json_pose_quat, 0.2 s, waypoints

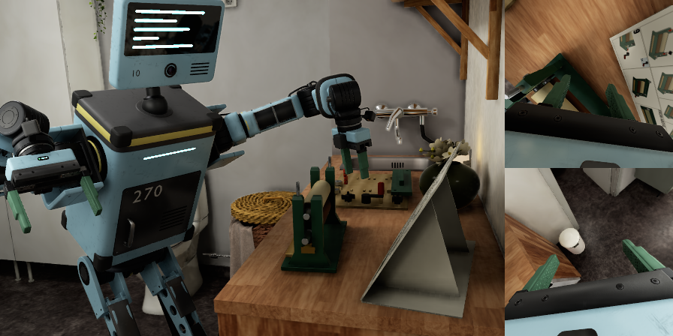R 464 -442 1140, 70 -5 -71, -8 -100 0, 110. L 528 339 1069, 6 14 -99, 93 -36 0, 62. Base. Camera 1283 -782 1381, -70 68 -21, 70 71 -6
{"right": {"position": [0.464, -0.442, 1.140], "rotation": [0.014, 0.924, -0.037, 0.379], "gripper": 0.110}, "left": {"position": [0.528, 0.339, 1.069], "rotation": [0.042, -0.823, -0.563, -0.066], "gripper": 0.062}, "base": [0.000, 0.000, 0.000]}

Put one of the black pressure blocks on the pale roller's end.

{"left": {"position": [0.521, 0.390, 1.054], "rotation": [0.059, -0.780, -0.618, -0.075]}}
